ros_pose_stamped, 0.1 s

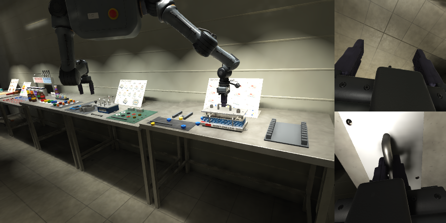R 161 -629 151, 0 0 -100, 85 -52 0, 14. L 341 362 260, 0 0 -100, -29 -96 0, 94. Base. Camera -1034 -328 505, 95 6 -30, 4 -100 -8
right_pose: {position: {x: 0.1607, y: -0.6294, z: 0.1506}, orientation: {x: 0.872, y: 0.490, z: -0.001, w: 0.002}}
right_gripper: {position: 0.0135}
left_pose: {position: {x: 0.3413, y: 0.3616, z: 0.2597}, orientation: {x: -0.989, y: 0.149, z: 0.001, w: 0.001}}
left_gripper: {position: 0.0940}
base: {forward: 0.0000, left: 0.0000, turn_left: 0.000}

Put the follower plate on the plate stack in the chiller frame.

right_pose: {position: {x: 0.1517, y: -0.6248, z: 0.1485}, orientation: {x: 0.872, y: 0.490, z: -0.001, w: 0.002}}
right_gripper: {position: 0.0003}
left_pose: {position: {x: 0.3416, y: 0.3606, z: 0.2595}, orientation: {x: -0.989, y: 0.149, z: 0.001, w: 0.001}}
base: {forward: -0.0001, left: -0.0002, turn_left: 0.000}
